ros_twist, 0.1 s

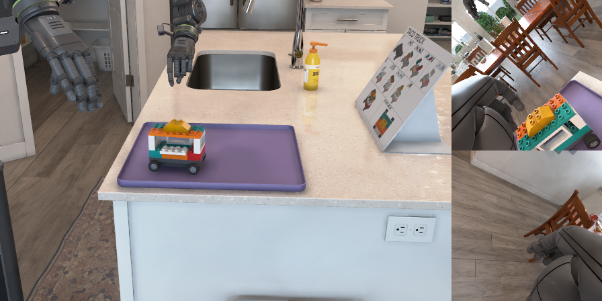R 576 -82 339, 0 0 -100, 100 0 0, 81, tips 13 -10 103, 18 89 104, 3 90 105, -11 90 102, -24 88 86. L 282 418 191, 10 -17 -98, -51 84 -20, 40, tips 13 -3 97, 13 -75 98, 6 -36 62, -8 -34 55, -18 -33 50. Base. Camera 1247 -535 588, -59 70 -40, 76 64 1

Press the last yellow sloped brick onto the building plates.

finished: true
